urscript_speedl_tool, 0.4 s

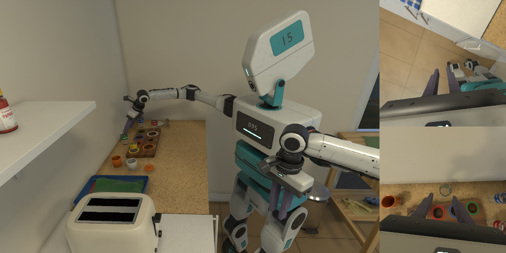R -407 605 1185, -50 86 13, 24 0 97, 62. L 257 532 461, 0 100 0, -49 0 87, 24. Base. Camera 729, -1 45 89, 100 3 0

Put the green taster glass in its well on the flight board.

speedl(in_tool([0.024, 0.022, 0.143, -0.02, 0.03, 0.04]), a=5) # right
rq_move(131) # right
speedl(in_tool([0.000, 0.000, 0.000, 0.00, 0.00, 0.00]), a=5) # left
rq_move(207) # left
set_base([0.000, 0.000, 0.000])
